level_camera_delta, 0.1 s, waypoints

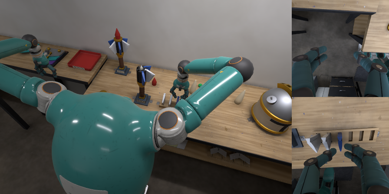R 201 824 691, 0 100 -1, 96 -1 -28, 19, tips 0 -18 146, 12 17 147, -12 18 147. L -607 751 815, 0 100 1, 96 0 -28, 68, tips 0 43 146, 12 -42 147, -12 -42 147. Base. Camera 948, 0 77 64, 100 0 0

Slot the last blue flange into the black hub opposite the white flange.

R500539500501500500499t500501500i500499500m500500500 L501500501499500500499t500500500i500500500m500500500 B499500500
